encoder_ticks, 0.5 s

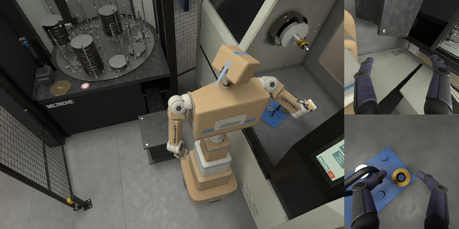R joints -43 40 42 59 -41 12 120, 131 -694 923, 62 -14 -78, -23 -97 0, 68, tips 0 -43 146, 0 42 146. L joints -28 13 -37 51 31 27 -123, 146 267 776, 79 -12 -60, 59 40 70, 126, tips 0 75 146, 0 -74 147. Torso joints 722. Base. Camera -732 432 2433, 57 -9 -82, -24 -97 -6
1555,2509,2522,2719,1585,2187,3414,68,0,-43,146,0,42,146,1729,2200,1632,2627,2401,2357,653,126,0,75,146,0,-74,147,722,0,0,2048

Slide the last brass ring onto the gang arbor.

1675,2534,2400,2517,1618,2276,3341,68,0,-43,146,0,43,146,1729,2200,1632,2627,2401,2357,653,126,0,75,146,0,-74,147,722,0,0,2048
